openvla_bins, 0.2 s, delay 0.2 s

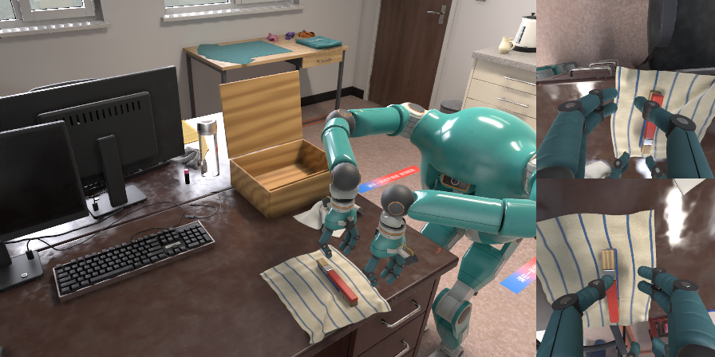R 189 198 1120, 0 86 51, 89 -23 39, 33, tips 0 -25 146, 12 25 147, -12 24 147. L 282 250 1020, -2 86 51, -89 22 -40, 23, tips 0 21 145, 12 -19 147, -12 -19 147. Base. Camera 810, 1 -86 -51

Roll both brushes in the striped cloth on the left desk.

126 141 118 128 129 128 72 128 128 128 128 129 128 128 128 128 128 128 128 128 128 128 46 128 128 128 128 128 128 128 128 128 128 128 128
